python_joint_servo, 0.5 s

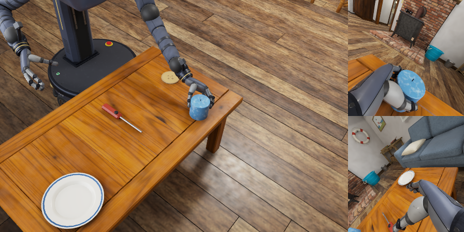R joints -56 14 51 140 58 -32 71, 312 -434 233, 81 44 -39, 43 -90 -12, 96, tips 15 -12 123, 21 106 124, 4 106 125, -13 107 122, -28 104 102. L joints 42 -9 -28 33 -47 -16 137, 771 -14 57, 58 -67 -47, -76 -65 0, 80, tips 15 1 125, 21 -92 126, 4 -94 125, -12 -92 121, -28 -90 109. Torso joints 380. Camera 1293 -895 1124, -40 53 -75, 76 64 5
right.servo_j([-0.984, 0.246, 0.897, 2.450, 1.013, -0.550, 1.234])
right.gripper.move(0.096)
right.move_thumb(0.015, -0.012, 0.123)
right.move_index(0.021, 0.106, 0.124)
right.move_middle(0.004, 0.106, 0.125)
right.move_ring(-0.013, 0.107, 0.122)
right.move_little(-0.028, 0.104, 0.102)
left.servo_j([0.741, -0.152, -0.491, 0.583, -0.814, -0.275, 2.384])
left.gripper.move(0.080)
left.move_thumb(0.015, 0.001, 0.125)
left.move_index(0.021, -0.092, 0.126)
left.move_middle(0.004, -0.094, 0.125)
left.move_ring(-0.012, -0.092, 0.121)
left.move_little(-0.028, -0.090, 0.109)
torso.move(0.380)

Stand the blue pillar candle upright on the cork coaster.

right.servo_j([-0.986, 0.246, 0.897, 2.450, 1.015, -0.548, 1.232])
left.servo_j([0.720, -0.048, -0.656, 0.804, -0.500, -0.411, 2.233])
left.gripper.move(0.064)
left.move_thumb(0.017, -0.043, 0.120)
left.move_index(0.020, -0.070, 0.125)
left.move_middle(0.004, -0.082, 0.124)
left.move_ring(-0.012, -0.084, 0.121)
left.move_little(-0.028, -0.091, 0.109)
